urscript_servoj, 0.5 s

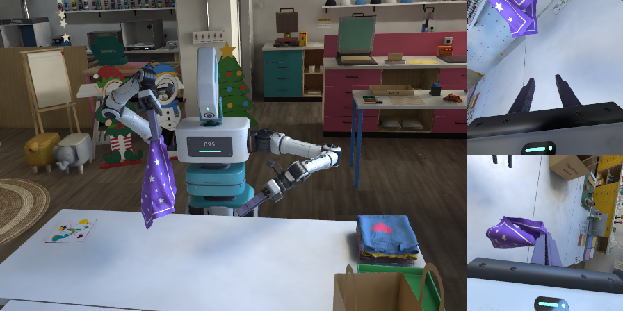R joints 140 33 -93 82 107 -81 -40, 537 -108 1253, 64 27 -72, 75 -2 66, 3. L joints 74 70 -69 104 127 -53 -87, 509 180 956, 30 -80 -52, -85 2 -53, 51. Torso joints 255. Base. Camera 1928 372 1725, -92 -14 -35, -13 99 -4
servoj([2.4480, 0.5673, -1.6256, 1.4264, 1.8735, -1.4114, -0.7018]) # right
rq_move(250) # right
servoj([1.3001, 1.2301, -1.2027, 1.8107, 2.2128, -0.9200, -1.5191]) # left
rq_move(154) # left
set_torso([0.255])
set_base([0.000, 0.000, 0.0000])

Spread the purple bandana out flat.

servoj([2.5366, 0.5090, -1.5726, 1.3719, 1.8821, -1.4097, -0.6905]) # right
rq_move(247) # right
servoj([1.2982, 1.2300, -1.2035, 1.8108, 2.2125, -0.9178, -1.5212]) # left
set_torso([0.256])
set_base([0.000, 0.000, 0.0001])
